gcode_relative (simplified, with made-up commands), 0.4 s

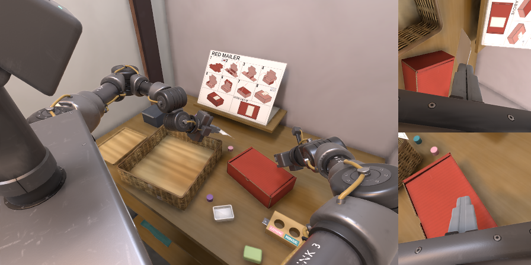R 693 61 140, 20 64 -74, 95 -31 0, 0. L 567 286 206, 83 -1 -56, 56 -1 83, 0. Base. Camera 132 -267 751, 42 66 -62, 82 -57 -5

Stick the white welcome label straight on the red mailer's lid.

T1 G91 G1 X0.9 Y6.7 Z-4.1
T2 G91 G1 X30.0 Y-109.0 Z-8.1 A0.0 B-1.2 C-2.3 S0.3
